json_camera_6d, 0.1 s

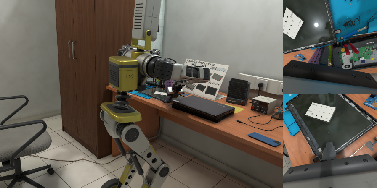R 218 34 1814, -23 55 80, 95 -4 30, 0. L 143 -152 2079, 10 94 33, -23 -30 92, 10. Base. Camera 1320, 4 -96 -29
{"right": {"position": [0.218, 0.034, 1.814], "rotation": [-0.195, -0.833, 0.518, 0.953, -0.036, 0.300], "gripper": 0.000}, "left": {"position": [0.143, -0.152, 2.079], "rotation": [-0.968, 0.172, -0.183, -0.229, -0.304, 0.925], "gripper": 0.010}, "base": [0.000, 0.000, 0.000]}

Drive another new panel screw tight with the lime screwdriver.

{"right": {"position": [0.218, 0.036, 1.815], "rotation": [-0.194, -0.830, 0.522, 0.954, -0.035, 0.299], "gripper": 0.000}, "left": {"position": [0.143, -0.151, 2.080], "rotation": [-0.726, 0.294, -0.621, -0.680, -0.180, 0.710], "gripper": 0.000}, "base": [0.000, 0.000, 0.000]}
